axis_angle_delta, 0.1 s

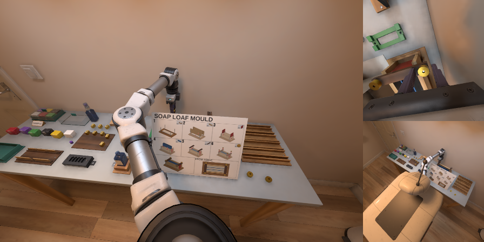R 887 124 990, -1 0 -100, 100 -10 -1, 42. Base. Camera 252 8 1486, 73 7 -68, 10 -100 0

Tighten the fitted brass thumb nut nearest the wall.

gripper: 0.2
